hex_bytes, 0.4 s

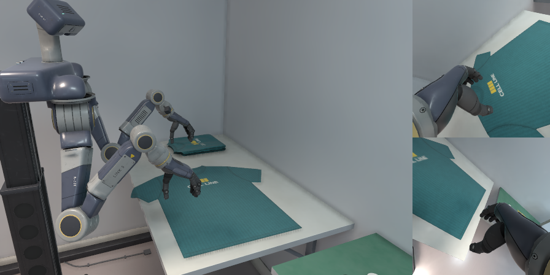R -80 484 846, -1 100 0, 92 1 38, 75, tips 15 2 124, 21 91 126, 4 92 125, -12 92 122, -28 95 107. L -109 456 1289, 0 100 0, -92 0 -38, 75, tips 15 -2 125, 21 -91 126, 4 -92 125, -12 -93 122, -28 -95 107. Base. Camera 1524, 0 32 95, 100 -1 0

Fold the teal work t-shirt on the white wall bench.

7C69EE9A17FF7F781A6F280C8BA8048007B88018007ED8008007F47FF7F77DD80950785C9977F87FC81D6F37FF7517F88008488018008138018008197FF7F7823809804800800
